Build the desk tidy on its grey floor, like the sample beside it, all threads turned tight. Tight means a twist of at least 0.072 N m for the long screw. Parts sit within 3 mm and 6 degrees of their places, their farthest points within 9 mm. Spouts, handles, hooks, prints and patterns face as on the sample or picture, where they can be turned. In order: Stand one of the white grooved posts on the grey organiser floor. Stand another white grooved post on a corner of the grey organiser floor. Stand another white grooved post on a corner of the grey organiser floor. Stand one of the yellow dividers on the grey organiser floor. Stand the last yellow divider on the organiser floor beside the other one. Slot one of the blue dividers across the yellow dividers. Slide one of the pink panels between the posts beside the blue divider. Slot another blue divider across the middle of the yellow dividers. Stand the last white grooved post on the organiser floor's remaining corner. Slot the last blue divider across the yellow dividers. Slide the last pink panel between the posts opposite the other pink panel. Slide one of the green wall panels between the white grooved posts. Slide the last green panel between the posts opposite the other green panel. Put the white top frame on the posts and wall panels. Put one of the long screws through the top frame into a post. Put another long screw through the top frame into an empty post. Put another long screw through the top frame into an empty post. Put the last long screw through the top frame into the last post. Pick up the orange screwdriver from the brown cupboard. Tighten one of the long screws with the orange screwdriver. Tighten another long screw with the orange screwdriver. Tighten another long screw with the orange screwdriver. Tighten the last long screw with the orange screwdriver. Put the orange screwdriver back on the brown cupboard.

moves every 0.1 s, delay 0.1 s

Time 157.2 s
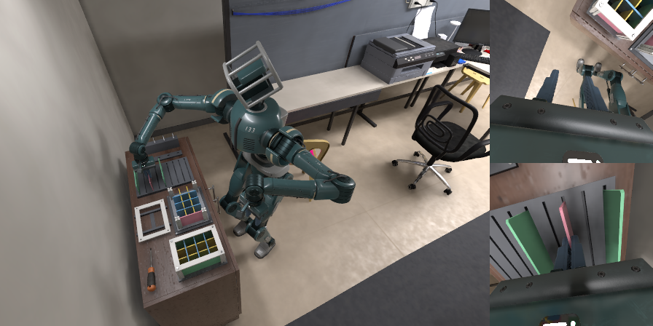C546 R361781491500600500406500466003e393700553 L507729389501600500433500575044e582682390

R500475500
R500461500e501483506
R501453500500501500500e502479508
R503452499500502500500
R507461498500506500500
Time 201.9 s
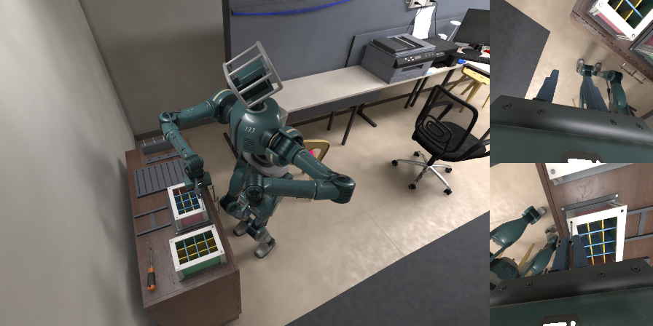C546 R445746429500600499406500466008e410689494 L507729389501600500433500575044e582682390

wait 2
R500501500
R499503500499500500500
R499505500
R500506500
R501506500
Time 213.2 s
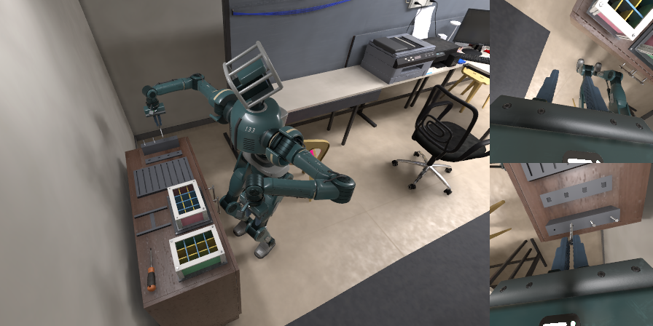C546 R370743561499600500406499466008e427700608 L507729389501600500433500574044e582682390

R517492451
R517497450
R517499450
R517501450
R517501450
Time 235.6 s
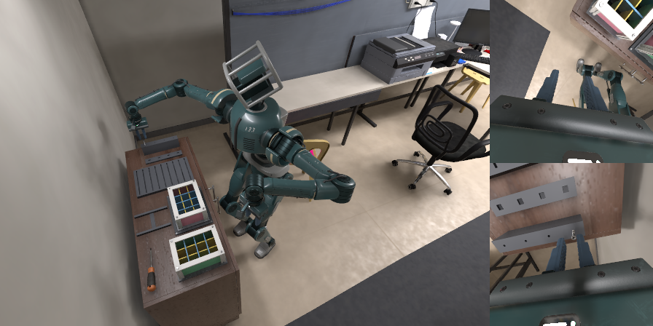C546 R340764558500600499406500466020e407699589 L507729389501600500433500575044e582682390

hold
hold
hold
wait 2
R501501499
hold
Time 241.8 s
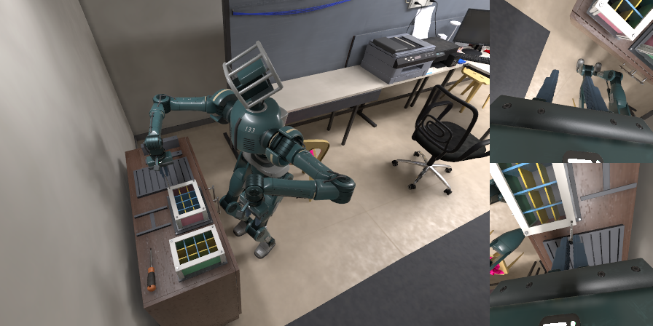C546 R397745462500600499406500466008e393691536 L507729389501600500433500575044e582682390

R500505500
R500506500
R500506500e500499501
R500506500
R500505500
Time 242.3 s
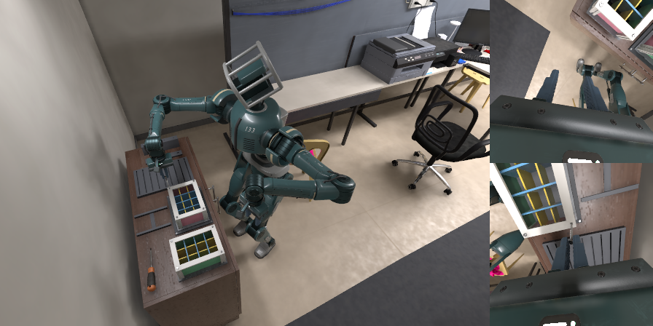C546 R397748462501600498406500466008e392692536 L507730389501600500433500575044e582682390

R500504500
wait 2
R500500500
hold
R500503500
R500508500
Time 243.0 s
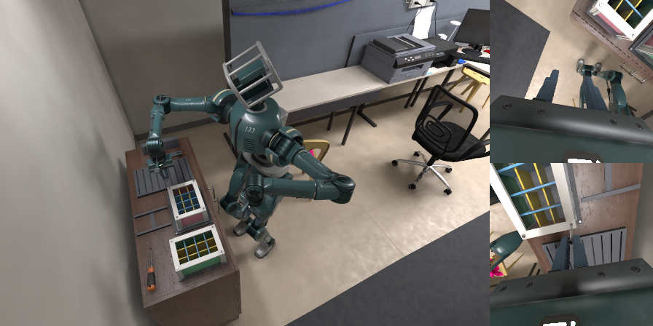C546 R397750462501600498406500466008e392692536 L507729389501600500433500575044e582682390

R500515500
R500520500
R500524500
R500525500
R500524500
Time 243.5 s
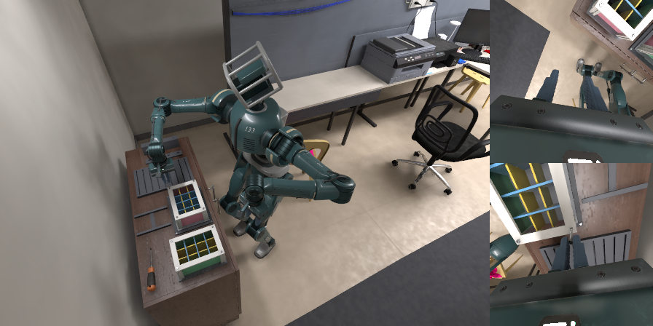C546 R397758462501600499406500466008e392696536 L507729389501600500433500575044e582682390

R500523500
R500520500
R500514500e500502500
R500507500
hold
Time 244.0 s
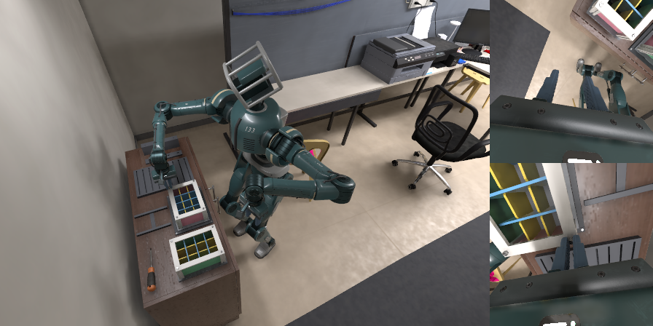C546 R397770462501600499406500466008e392701535 L507730389501600500433500575044e582682390

hold
hold
R500499500500500500510 L499501499500495500500
R500498500500500500508 L497502497500489500500
R500493500 L494504494500481500500
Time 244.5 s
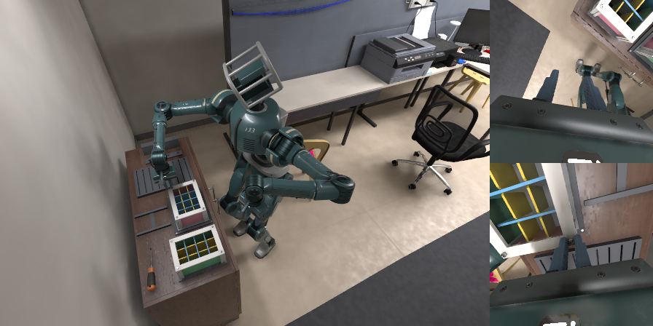C546 R397770462500600499406500466013e392701535 L507730389501600500431500573044e582682390

R500485500 L492506491500473500500
R503472500499502499500 L492507490500468500500
R506460500499505497530 L491507490500466500500
R513454499497510492500 L491508490500465500500
R520453499496516487500 L490508490500465500500
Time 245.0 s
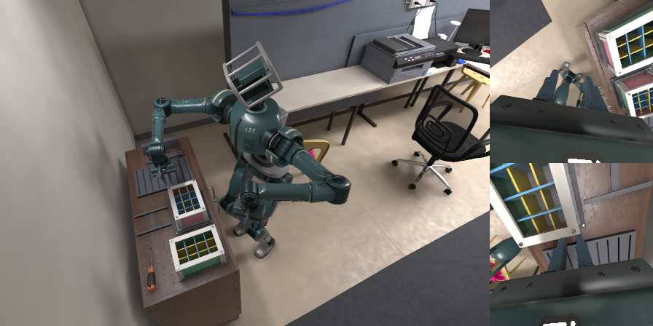C546 R399756462504600497404503471022e392697537 L503733384501600500403501525044e578681389

R526453499495521484500e500486512 L490507490500465501500
R528454498495524482500 L491506490500466500500e491502495
R530454497494525481500 L491507490500465500500e491503495
R530455497494526480500 L491508490500465500500e490501496
R529454497494526480500 L490507490499465500500e490497497
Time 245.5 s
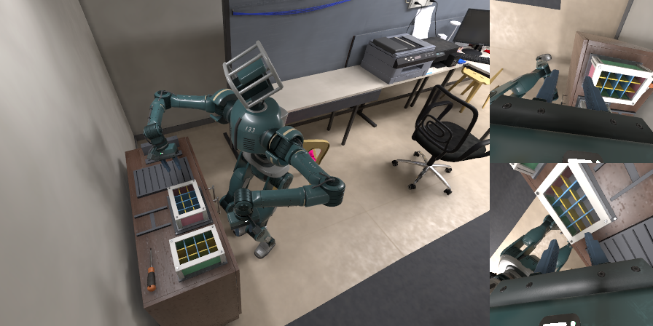C546 R412733460527594481404528505046e392690544 L498737379501600501405501467044e572680386

R528455497495525481500 L491507490499466500500e490495498
R527456497495524482500 L491507490500466500500
R524460497495522483500 L490507490500465501500
R517470497496517487500 L490507490500465501500
R510481498498510492500 L491507490500466500500
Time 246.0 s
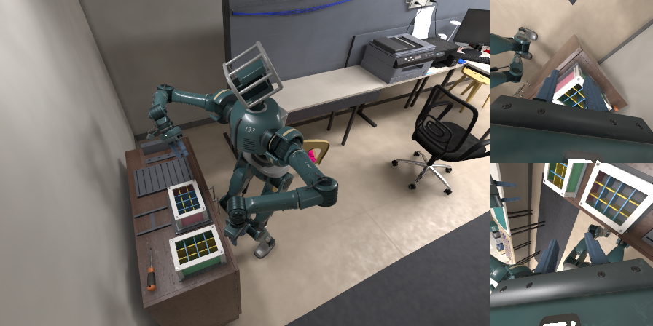C546 R427707458542577452433562540046e393687554 L492741373501600500450501413044e566679385

R505491499499505496500 L490507490500466500500
L490507489500465500500
L491507489499465500500
L491507490499465500500
L491507490500466500500
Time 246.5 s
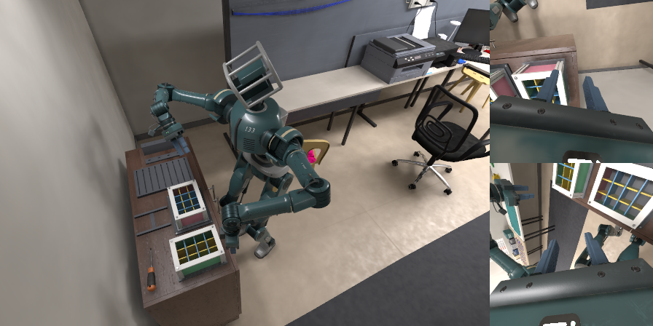C546 R429704458543574448439566543046e394686556 L488744368501600500506500400044e560678384

L490507490500466500500
L490507490500466500500
L491507490500465500500
L491507490500465500500
L491508490500465500500
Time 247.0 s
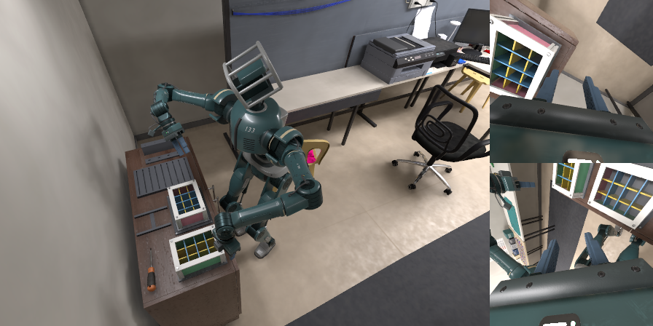C546 R429704458543574448439566543046e394686556 L482748362501600500569499428044e553679382

L491508490500466500500
L491507490499466500500
L490507490499465500500
L490507490500465500500e489506499
L491507490500465500500e488509498
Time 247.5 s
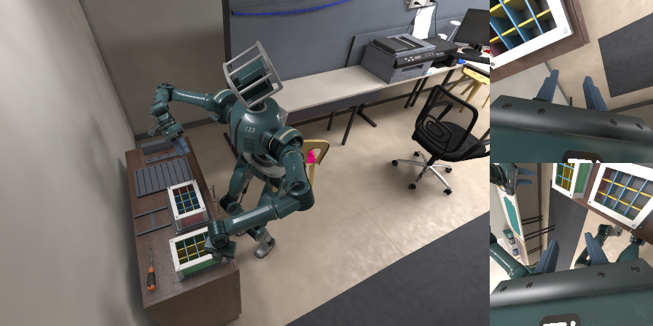C546 R429704458543574448439566543046e394686555 L477752356501600500599499484044e545680382

L491507490500466500500e487506499
L490507490500466500500e487502501
L490507490499466500500
L491507490499466500500
L491507490500466500500
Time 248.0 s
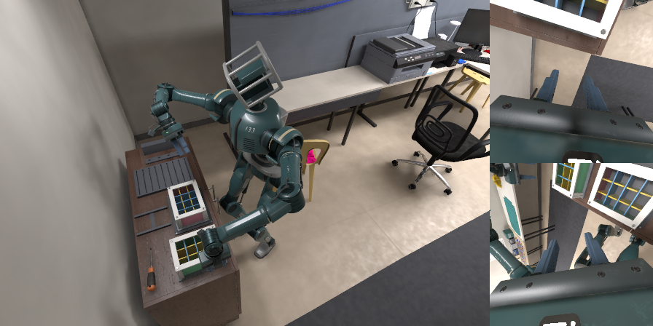C546 R429704458543574448439566543046e394686555 L472756351501600500589499547044e538683382

L491508490500466500500
L491507491500469500500
L494505493500477500500
L496503495500485500500
R500500500 L498501498
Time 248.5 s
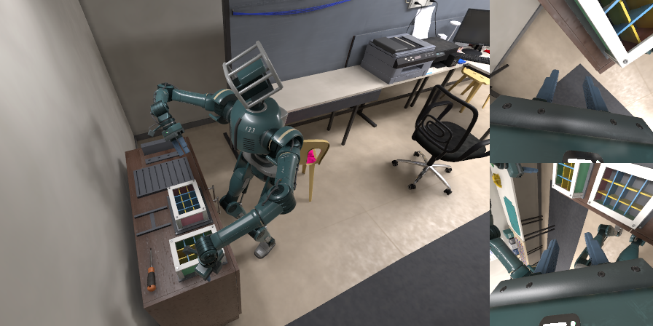C546 R429704457543574448439566543046e394686556 L468759346501600500553499585044e530686382

L500500500500498500500
hold
L500500500
hold
B500502497
B500506492
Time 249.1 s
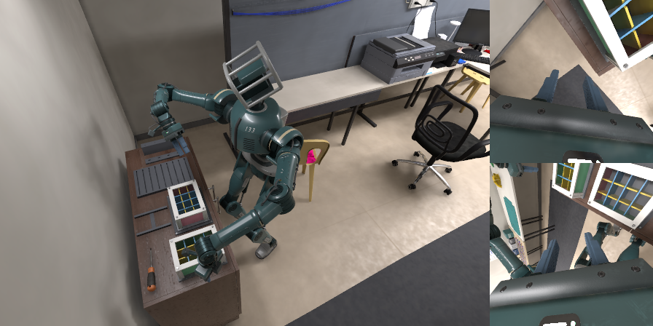C546 R429704457543574448439566543046e394686556 L467759346501600500549499587044e529686382

B500510486
B499514481
B499517476
B500521470
B500524465
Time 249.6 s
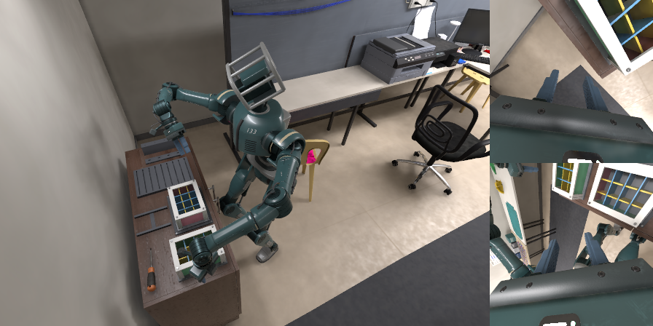C546 R430704458541574446441566546046e401686558 L463760345501600500553499585044e526686378

B500528461
B499530458
B500533454
B500535451
B500536449
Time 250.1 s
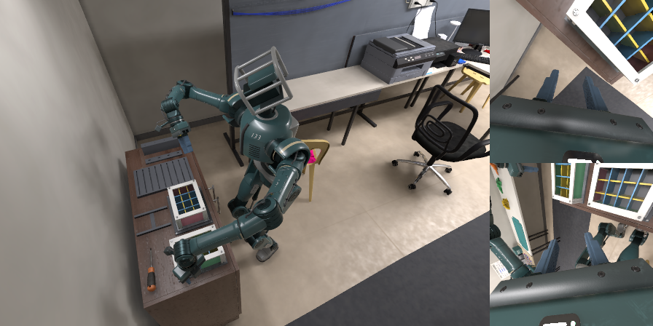C546 R434704460531574440449566555046e419686563 L448759344501600500566499575044e516686366

B500537447
B500538446
B500539445
L500500499500500501500 B500539445
B500538446
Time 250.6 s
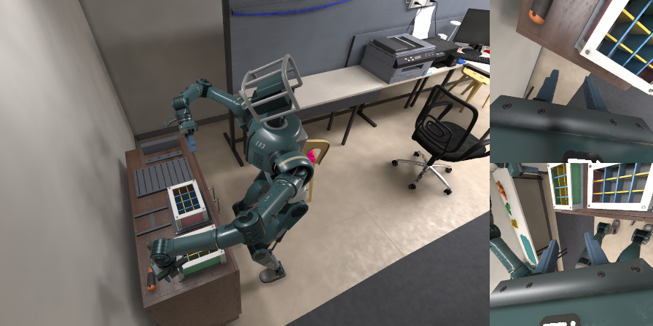C546 R438704462519574435461566564046e445686566 L429759345502600500580499560044e501686353

L500500500 B500537447
B500536449
B500534452
B500532455
B500530458
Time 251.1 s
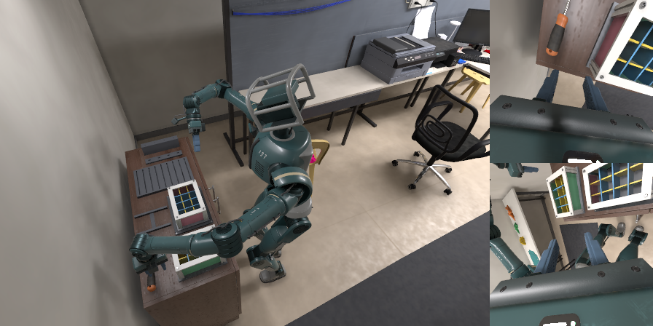C546 R443704463506574433474566570046e470686564 L412760349501600500590499544044e484686344

B500527461
B500524466
B499521471
B499517476
B500513481
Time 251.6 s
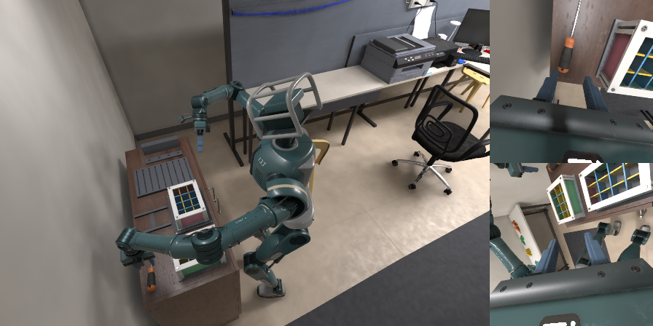C546 R447704463497574433484566573046e487686559 L400760355501600500595499531044e470686339

B500509487
B500505492
hold
hold
hold
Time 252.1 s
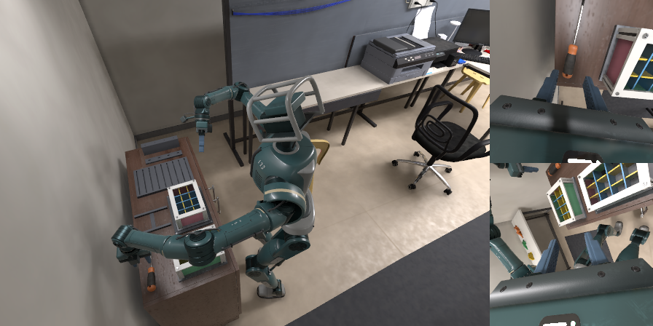C546 R448704463494574433487566574046e492686557 L396760357501600500596499526044e466686338

hold
L500506499
L500514498
L501527497
L501537497500499500500
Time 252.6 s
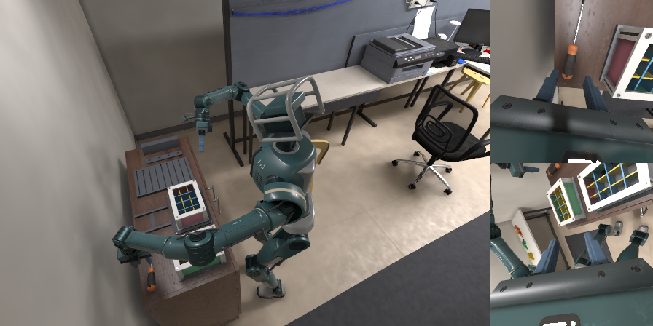C546 R448704463494574433487566574046e492686557 L396762357501600500596499527044e466687338

L501543497
L500540498
L500530499
L500519500
L500509500
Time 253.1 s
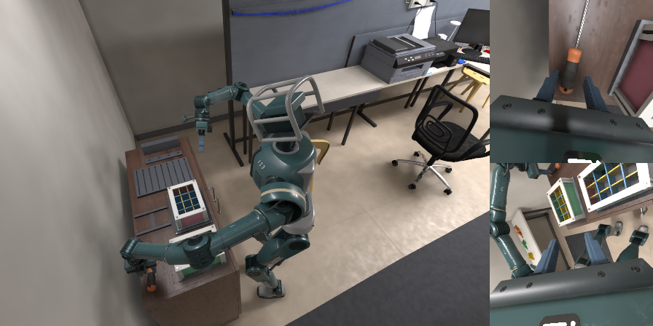C546 R448704463494574433487566574046e492686557 L396782355501600500596499527044e463698341

hold
hold
L500504501
L500509501
L500517501
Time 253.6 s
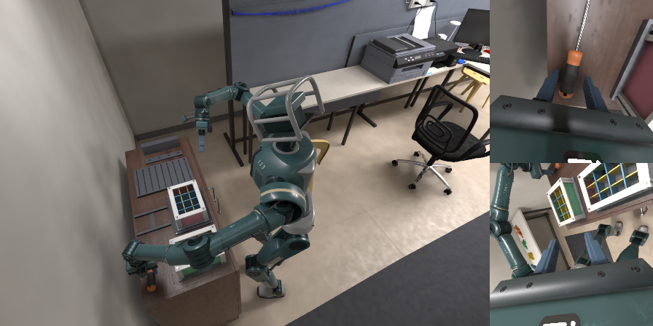C546 R448704463494574433487566574046e492686557 L396785356501600500596500527044e463699341

L500522500
L500519500
L500513500499500500460
L500506500500500500460
L500502500500500500460
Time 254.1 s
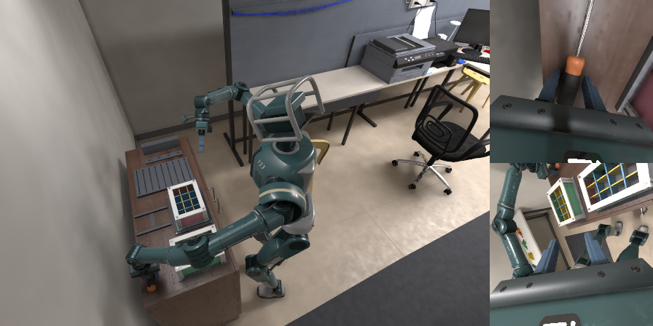C546 R448704463494574433487566574046e492686557 L396794356501600499596499527035e462705344

hold
L500499500
L500493500
L500483500
L500467500
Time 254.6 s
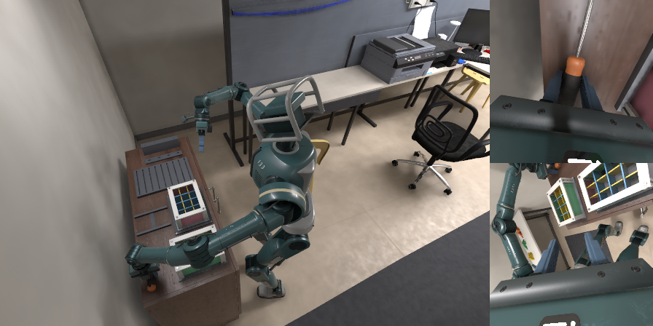C546 R448704463494574433487566574046e492686557 L396792356501600499596499527032e462705344

L500455500
L501448502500502501500
L503448507500507503500e511465487
L508454516499517507500e515466484
L512462524499526510500
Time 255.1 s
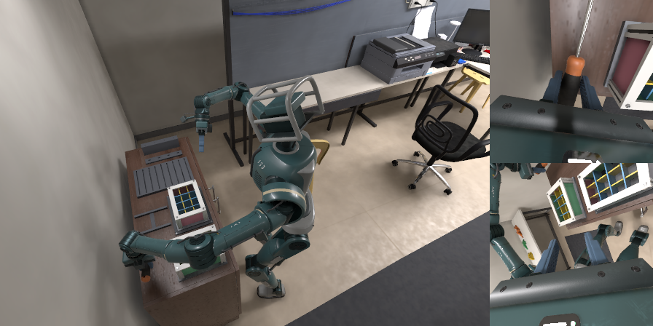C546 R448704463494574433487566574046e492686557 L397771357498600499597502523032e466690338

L514473529499530512500
L514480531499531513500
L514484531499532513500
L514486531499532513500
L515487531499532513500
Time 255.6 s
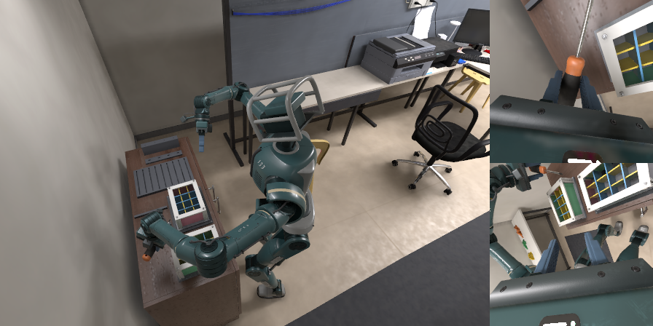C546 R448704463494574433487566574046e492686557 L405756373475597504590525464032e475680328

L516486532499532513500
L516486533499531513500e510497492
L516486533499531513500e509497493
L516486532498531513500e508500493
L517486532498532513500e507500494
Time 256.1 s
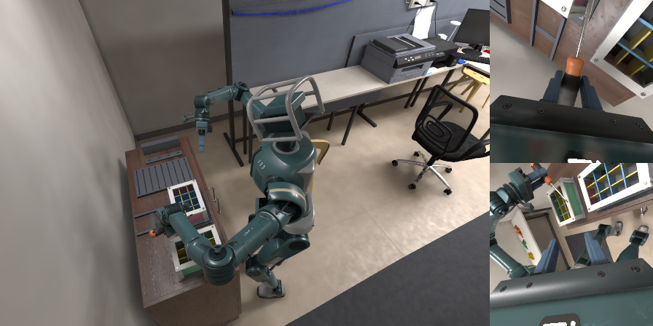C546 R448704463494574433487566574046e492686557 L414749390460589522547541421032e481679323

L518486532499532513500e506498496
L518486532499531513500e504500497
L518486532499531513500e501501500
L518486532499532513500
L519486533499532513500
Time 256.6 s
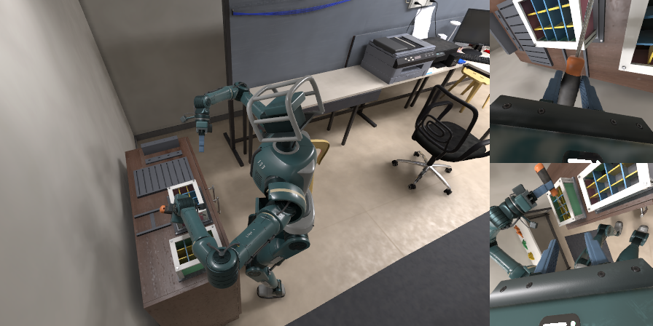C546 R448704463494574433487566574046e492686557 L423741408459580545485542411032e484679321

L520487533498532513500
L520487532498532513500
L520486531499532513500
L520486531499532513500
L520487531498532513500e487500511
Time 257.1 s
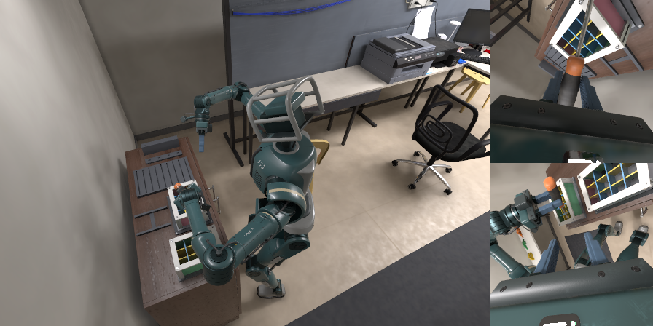C546 R448704463494574433487566574046e492686557 L434734425474573564428529437032e481680323

L520487530498531513500
L521487530499531514500
L521488529499531513500
L518489526499529512500
L514492519499522509500
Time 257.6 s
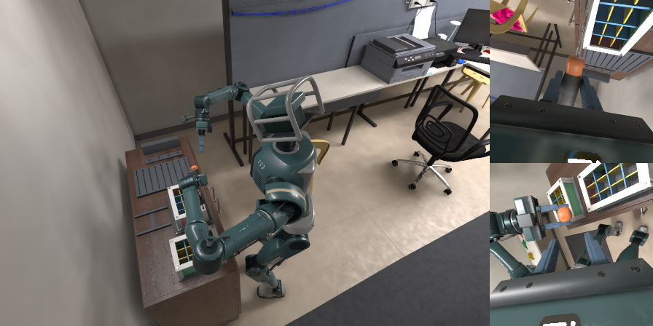C546 R448704463494574433487566574046e492686557 L445727441497571570401507488032e473681331

L509495512499513506500
L504497506500506503500
hold
hold
hold
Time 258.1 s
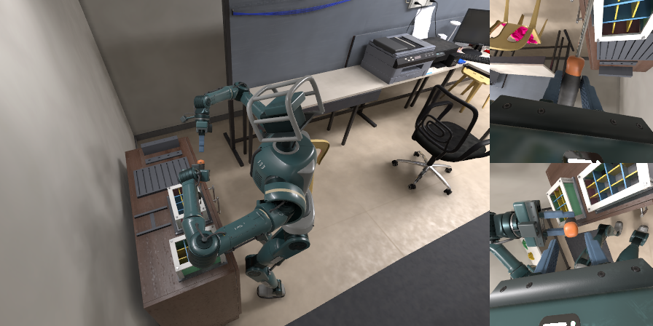C546 R448704463494574433487566574046e492686557 L448725446504571570400500505032e469683336

R500503497500500499500
R499507493500499498500
R499513488500499496500
R499517484500499496500
R500520482
R500519483
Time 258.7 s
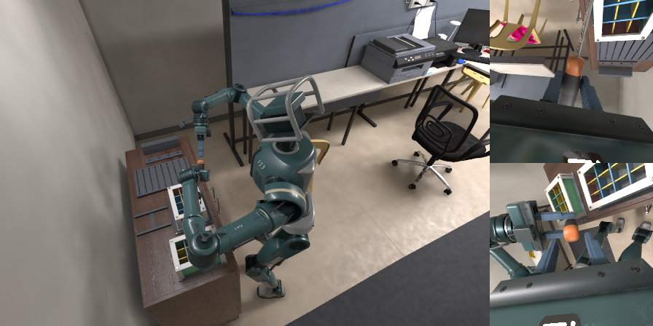C546 R447708459497574433489567574046e488687554 L448725446504571570400500505032e469683335

R501515487
R500509492
R500505496
hold
hold
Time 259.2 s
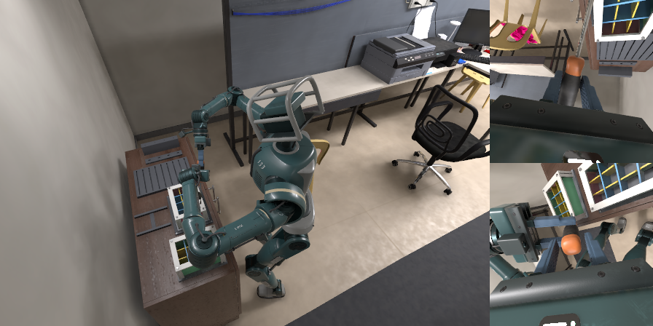C546 R447716452498574433490567574046e485690551 L448725446504571570400500505032e469683335

hold
R499502498500501500500
R499505495
R500507494
R500506494500500501500
R499504496
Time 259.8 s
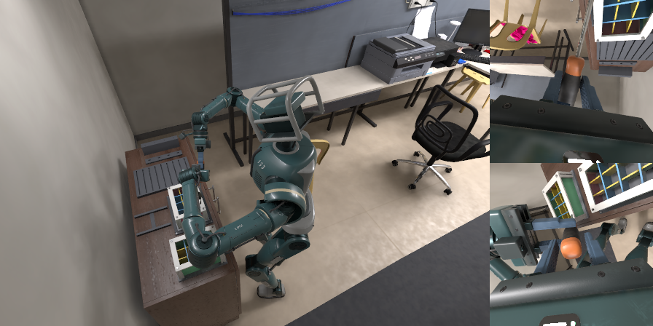C546 R447718450498574433490567574046e484690551 L448725446504571570400500505032e469683335

hold
hold
R500500501500500500460
R500500501500500500460
R501500500500500500460
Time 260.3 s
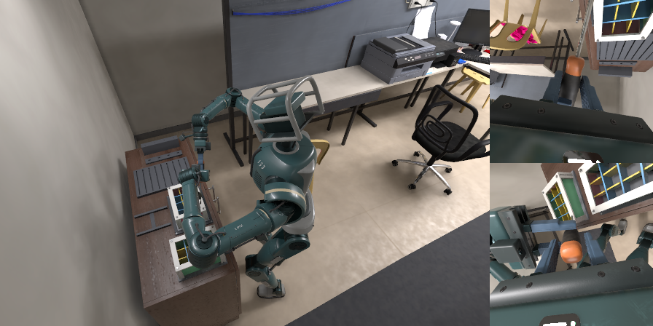C546 R446719449497574433490567574045e483690550 L448725446504571570400500505032e469683335

hold
hold
R500499500 L500500500
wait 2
L500500500500500500514
hold
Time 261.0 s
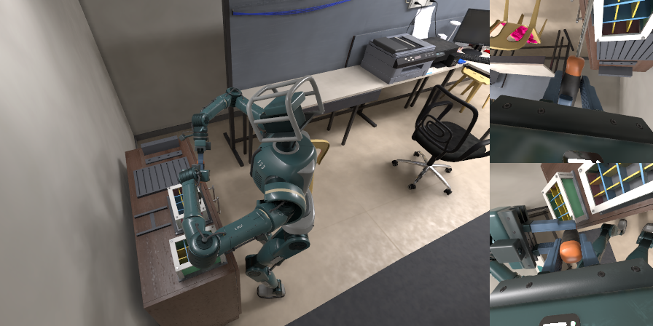C546 R447719449497574433490566574029e483690550 L448725446504571570400500505032e469683335

hold
R500500500
L500498497
L500493493
L500485485
